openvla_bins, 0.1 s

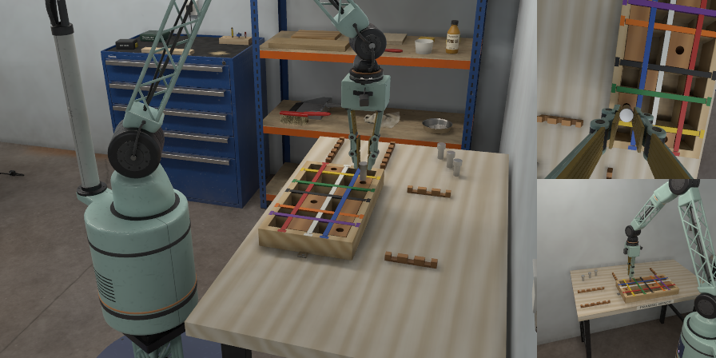R 271 -55 1735, 4 90 43, -94 -11 32, 25. Base. Camera 1682, -4 -90 -44

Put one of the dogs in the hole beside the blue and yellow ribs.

128 129 128 129 128 128 1 128 128 128
